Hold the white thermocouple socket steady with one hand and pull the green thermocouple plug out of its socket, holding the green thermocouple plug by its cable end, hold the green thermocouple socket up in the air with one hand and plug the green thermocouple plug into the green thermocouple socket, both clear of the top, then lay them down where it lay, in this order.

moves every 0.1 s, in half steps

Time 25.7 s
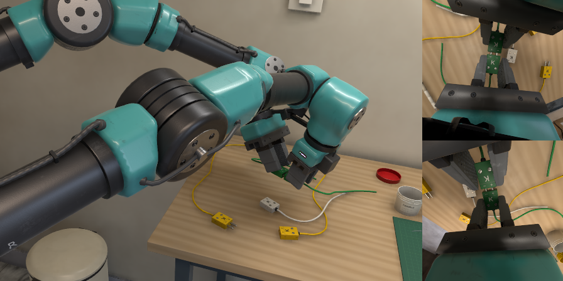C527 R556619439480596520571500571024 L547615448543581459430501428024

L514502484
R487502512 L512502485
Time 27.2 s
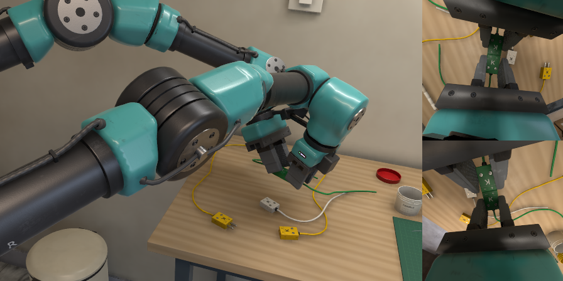C527 R555619439479596521571500571024 L547615448543581459430501428024

hold
hold
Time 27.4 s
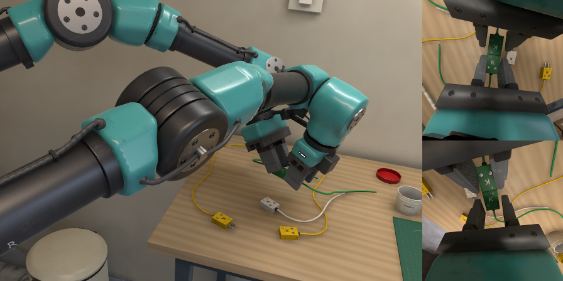C527 R555619439479596521571500571035 L547615448543581459430501428024

hold
R500492498
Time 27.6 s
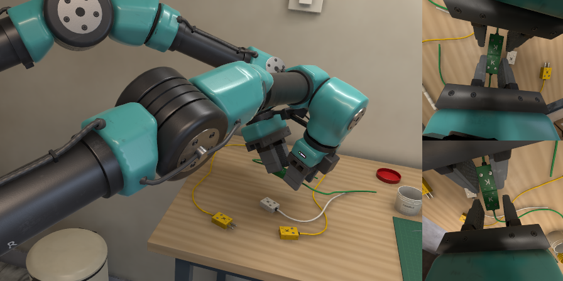C527 R555619439479596521571500571038 L547615448543581459430501428024

R502478496
R506464481500500500540
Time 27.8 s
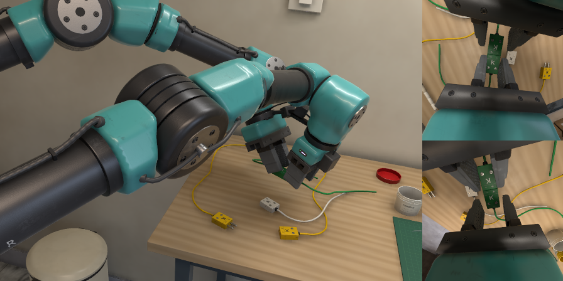C527 R555617439479596521571500571038 L547615448543581459430501428024

R513454456500500500540
R519452435500500500540 L500500500502498502500
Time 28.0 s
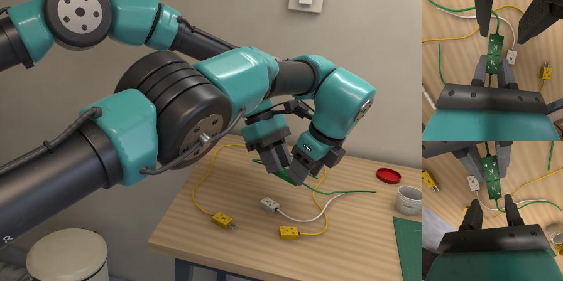C527 R557612434479596521571500571049 L547615448543581459430501428024

R520460427500500500540 L500500500504492504500
R519470433500500500536 L502500500509486509500
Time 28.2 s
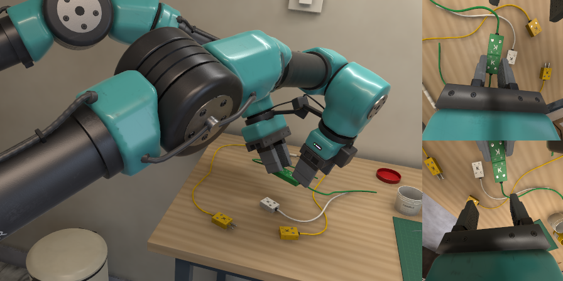C527 R559608426479596521571500571067 L547615448543582462432501427024

R511478456 L500500500514480517500
R505488477 L500500500514476519500
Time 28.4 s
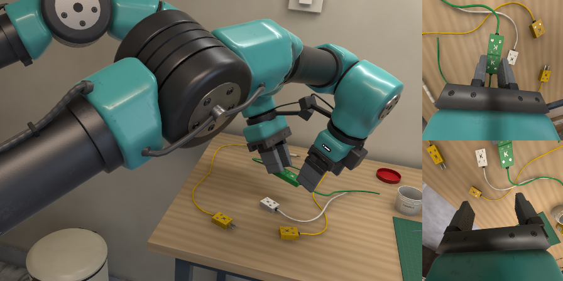C527 R560605421479596521571500571085 L547615448540586469438501422024

R503494492 L504498500514474517500
L504500502512474517500
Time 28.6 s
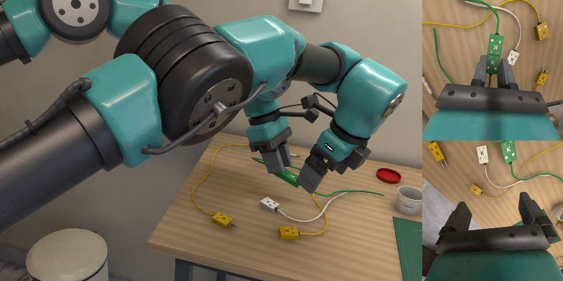C527 R561604420479596521571500571094 L547615448537590477446501416024

L504500500510474515500
L502502500508476513500
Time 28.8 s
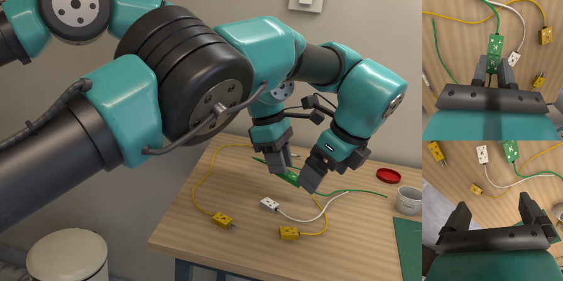C527 R561604420479596521571500571094 L548615448534593484454501411024

L502504502505476509500
L504506502503474506500
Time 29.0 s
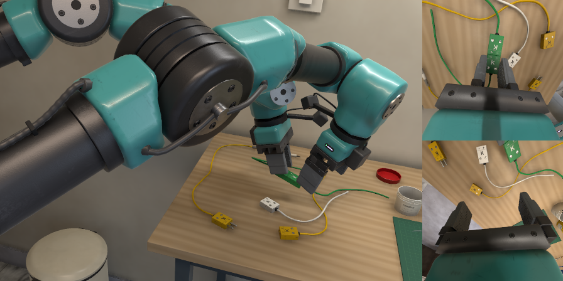C527 R561605420479596521571500571094 L548616448531594488463501407024

L504506500500474504500
L502506500500476500500
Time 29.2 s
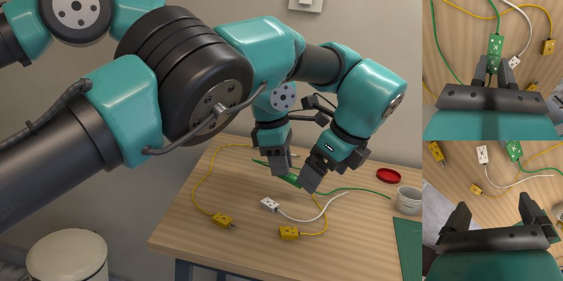C527 R561605420479596521571500571094 L549616448531595492472501404024

L502508500500476496500
L502510500499476492500
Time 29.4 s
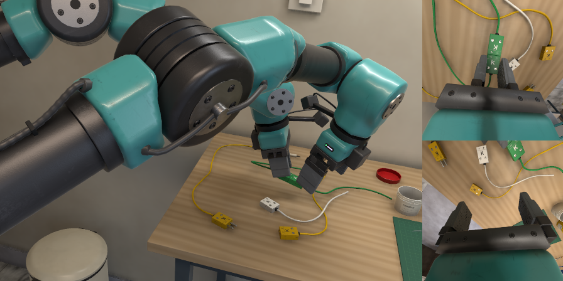C527 R561604420479596521571500571094 L549617448532594495481501402024

L502512500498476486500
L500512502498474484500
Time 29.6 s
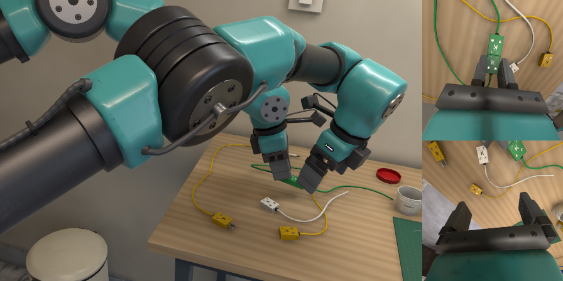C527 R561605420479596521571500571094 L549618448537593497490501400024

L500514502500474482500
L500514500500478482500
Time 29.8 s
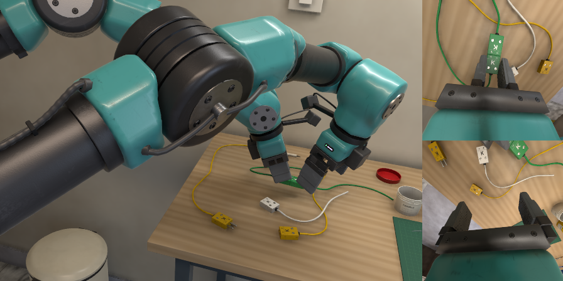C527 R561605420479596521571500571094 L549620448543590501501501400024

L500512498500484484500
L500508500502486486500
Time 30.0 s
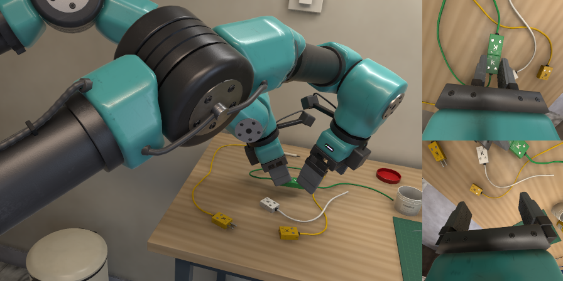C527 R561605420479596521571500571094 L549621448549587504507501400024

L500508500503486488500
L502508498501490488500
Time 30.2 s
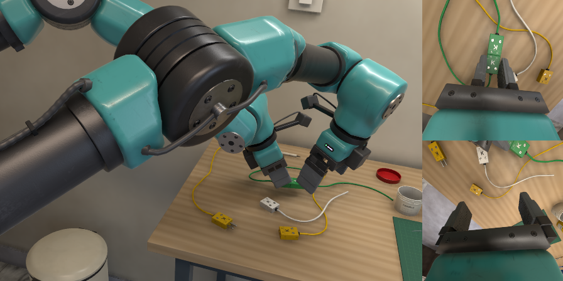C527 R561604420479596521571500571094 L549622448552585508513502401024

L502506498499492490500
L500504498499494492500
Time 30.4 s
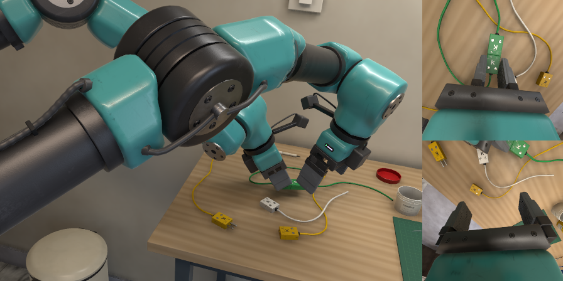C527 R561605420479596521571500571094 L549623448555583510516501401024

L500506498501494492500
L500510498499494494500
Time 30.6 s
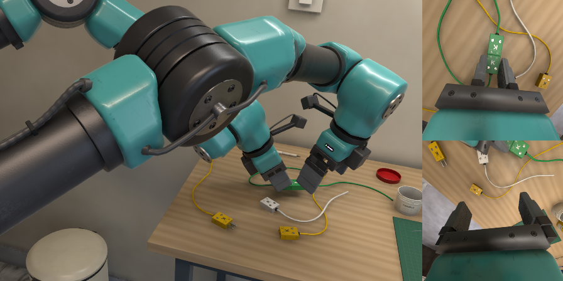C527 R561605420479596521571500571094 L549624447557581512518501402024

L500518498
L500524500500500498500
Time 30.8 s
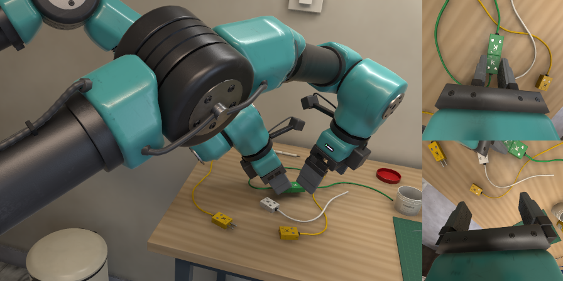C527 R561604420479596521571500571094 L549625447558581512519500402024

L500520502
L500512502
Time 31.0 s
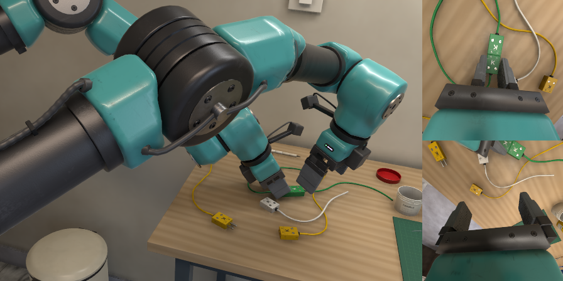C527 R561605420479596521571500571094 L549628447558581512519500402024

L500506502
L500504502500500500512
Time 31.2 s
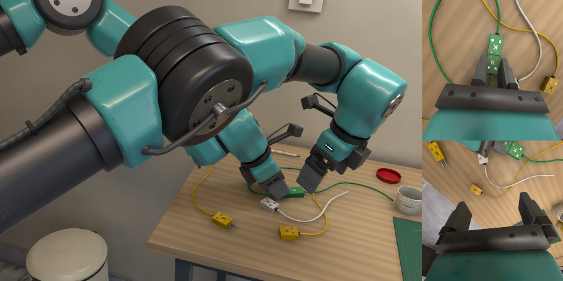C527 R561605420479596521571500571094 L549628447558580512519500402024

hold
hold
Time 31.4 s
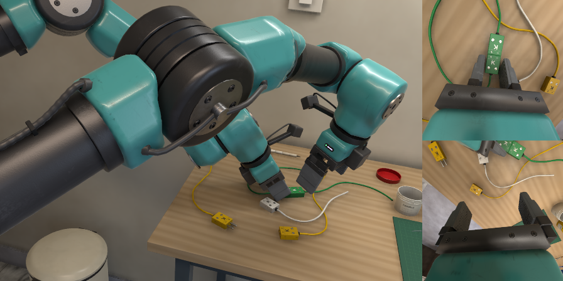C527 R561605420479596521571500571094 L549629447558580512519500402035

hold
hold
hold
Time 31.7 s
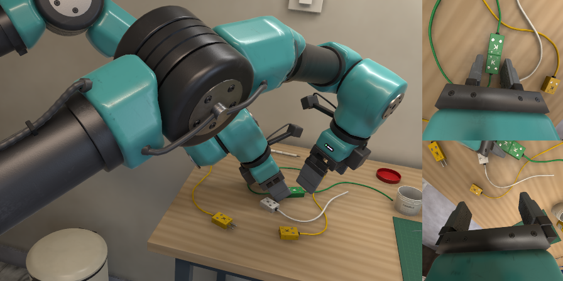C527 R561604420479596521571500571094 L549629447558581512519500402036

L500486500
L498468500
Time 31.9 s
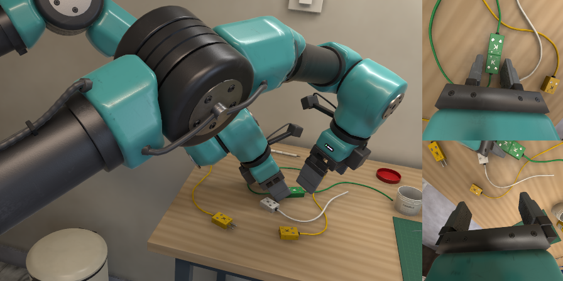C527 R561605420479596521571500571094 L549629447558581512519500402036

L493446505
L485432508500498500540
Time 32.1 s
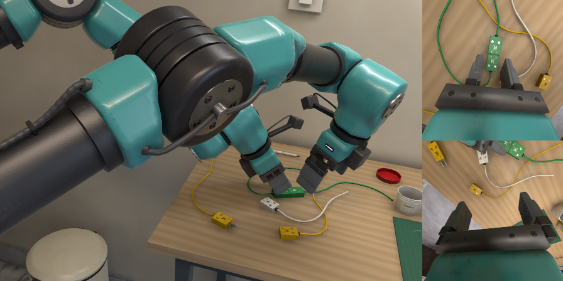C527 R561605420479596521571500571094 L548622448558580512519500402036

L473430511500500500540
L462434518500500502540
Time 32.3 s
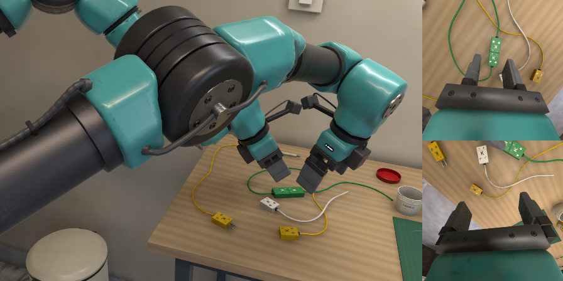C527 R561605420479596521571500571094 L547616448558580512520500402044

L456436523500500502540
L458442519500500500537
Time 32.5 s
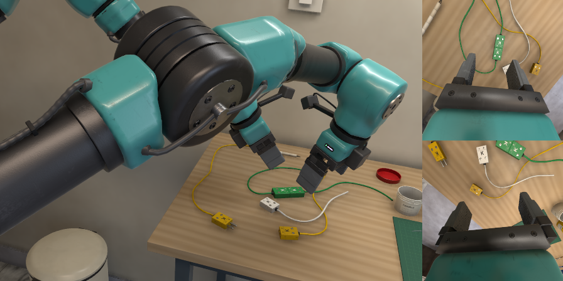C527 R561605420479596521571500571094 L541607451558581512519500402066

L469456514
L481472508
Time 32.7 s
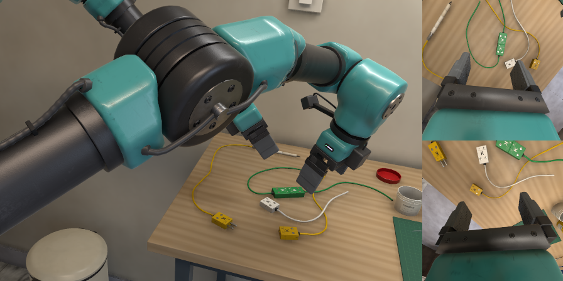C527 R561604420479596521571500571094 L537601453559580512519500402084

L492490503
L498496500
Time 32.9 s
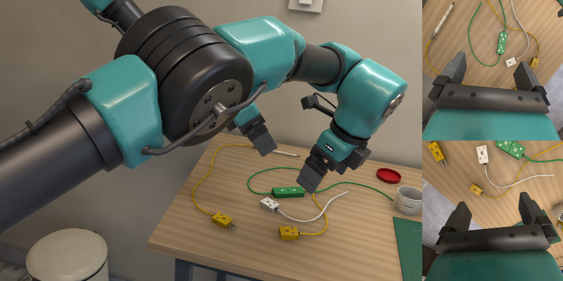C527 R561604420479596521571500571094 L536600453558580512519500402094

hold
hold
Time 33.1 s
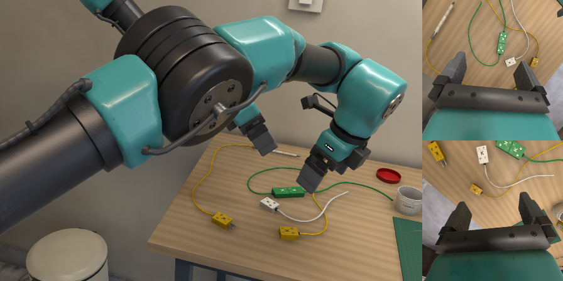C527 R561604420479596521571500571094 L536600453558580512519500402094

hold
hold
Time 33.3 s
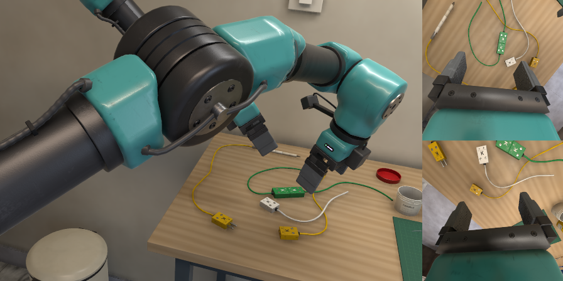C527 R561604420479596521571500571094 L536600453558580512519500402094

hold
hold
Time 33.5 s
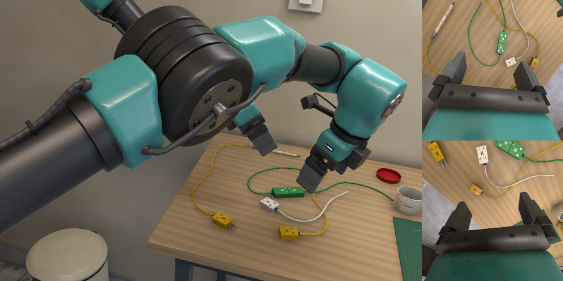C527 R561605420479596521571500571094 L536600453558580512519500402094

hold
hold
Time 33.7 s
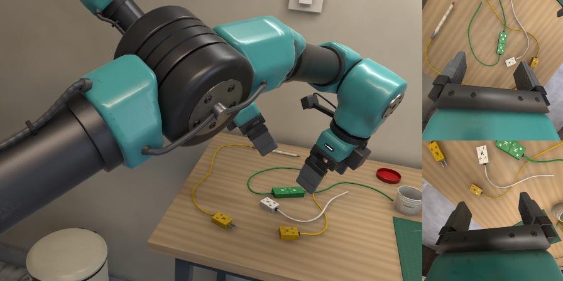C527 R561605420479596521571500571094 L536600453558580512519500402094

done
